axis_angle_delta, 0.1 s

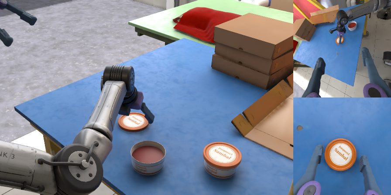R 665 -160 34, 45 23 -86, 46 -89 0, 100. L 459 59 305, 44 -61 -66, -88 -45 -17, 100. Camera 71 -792 619, 62 60 -52, 70 -72 1

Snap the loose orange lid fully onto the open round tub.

right position: 0.4 0.2 -1.3; rotation: -0.24 -0.90 0.36 0.2
left position: 0.0 0.0 0.0
